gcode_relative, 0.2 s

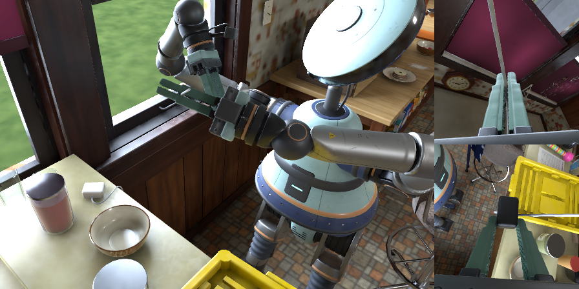R 322 -148 340, 17 59 -79, 92 18 34, 29. L 514 -116 487, 37 -90 22, 68 10 -72, 3. Camera 877 298 792, -61 -50 -61, -65 76 3

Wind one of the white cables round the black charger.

T1 G91 G1 X1.7 Y-2.1 Z-2.6 A0.2 B-0.5 C-0.4 S0.0
T2 G91 G1 X-12.2 Y-4.1 Z11.4 A1.8 B-4.9 C0.3 S6.3
